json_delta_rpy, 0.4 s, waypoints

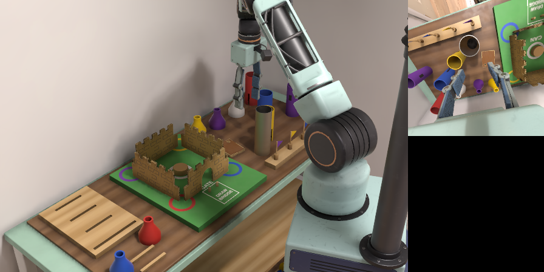R 332 -475 176, 0 0 -100, 42 91 0, 66. Base. Camera -10 974 986, 27 -80 -54, -95 -30 -2

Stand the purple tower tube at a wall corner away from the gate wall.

{"arm": {"position": {"x": -0.2, "y": 0.0, "z": 0.4}, "rotation": {"roll": -0.1, "pitch": 0.0, "yaw": 0.0}}, "base": {"forward": -3.2, "left": -7.2, "turn_left": 0.0}}
